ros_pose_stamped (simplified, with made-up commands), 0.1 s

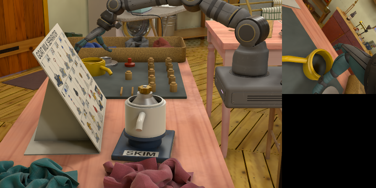R 664 -151 907, -3 -1 -100, 96 28 -3, 81, tips 13 -31 89, 17 110 90, 3 111 91. Base. Camera 448 1719 1343, 1 -95 -31, -100 -1 0
pose: {position: {x: 0.6637, y: -0.1510, z: 0.9067}, orientation: {x: -0.602, y: -0.798, z: 0.012, w: 0.010}}
gripper: {position: 0.0806}
thumb: {thumb_x: 0.0127, thumb_y: -0.0310, thumb_z: 0.0891}
index: {index_x: 0.0175, index_y: 0.1099, index_z: 0.0899}
middle: {middle_x: 0.0033, middle_y: 0.1107, middle_z: 0.0909}
base: {forward: 0.0000, left: 0.0000, turn_left: 0.000}

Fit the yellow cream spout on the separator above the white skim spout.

pose: {position: {x: 0.6638, y: -0.1499, z: 0.8833}, orientation: {x: -0.602, y: -0.798, z: 0.009, w: 0.008}}
thumb: {thumb_x: 0.0128, thumb_y: -0.0312, thumb_z: 0.0890}
index: {index_x: 0.0174, index_y: 0.1098, index_z: 0.0899}
middle: {middle_x: 0.0034, middle_y: 0.1108, middle_z: 0.0908}
base: {forward: 0.0000, left: -0.0001, turn_left: 0.000}
